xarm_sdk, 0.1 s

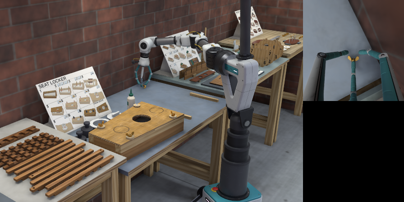R 231 -836 29, 5 -9 -99, -51 -86 5, 40, tips 0 -26 200, 23 13 200, -23 13 199. Base. Camera 1268 1604 971, -38 -84 -37, -91 41 1
arm.set_servo_cartesian([231.1, -835.6, 29.4, 177.3, -5.1, -30.5])
arm.set_gripper_position(193)
arm.move_thumb(0.0, -25.9, 199.6)
arm.move_index(23.1, 13.2, 199.8)
arm.move_middle(-22.7, 13.1, 199.4)
base.move(0.0, 0.0, 0.0)

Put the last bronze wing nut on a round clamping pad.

arm.set_servo_cartesian([221.5, -835.6, 24.9, 177.3, -5.1, -30.5])
arm.set_gripper_position(194)
arm.move_thumb(0.0, -26.1, 199.6)
arm.move_index(23.0, 13.0, 199.8)
arm.move_middle(-23.0, 13.0, 199.8)
base.move(0.0, 0.1, 0.0)
